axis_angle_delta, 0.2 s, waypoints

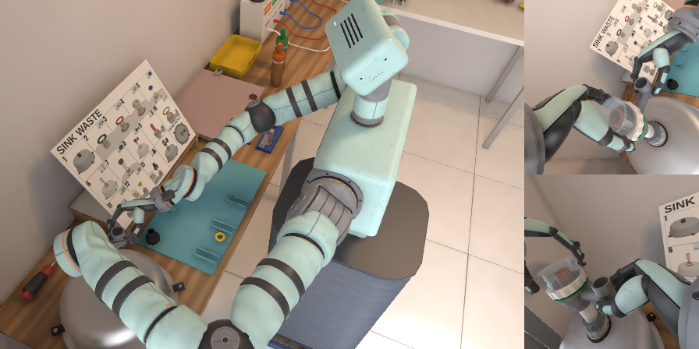R 467 342 1007, 0 91 -42, 100 0 0, 24, tips 13 17 104, 18 53 105, 4 55 105. L 464 423 1058, -1 1 -100, -89 45 1, 72, tips 13 3 104, 20 -81 106, 5 -82 105. Base. Camera 30 681 1839, 19 -61 -77, -93 -37 6

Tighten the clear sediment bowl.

right position: 0.0 0.0 0.0; gripper: 0.9; thumb: 0.1 1.3 -0.3; index: -0.1 -0.9 -0.3; middle: 0.0 -0.4 -0.2
left position: 0.0 -0.1 0.1; rotation: -0.01 -0.01 1.00 23.0; thumb: 0.0 0.0 0.0; index: 0.0 0.0 0.0; middle: 0.1 0.0 0.0
base: 0.0 0.0 0.0
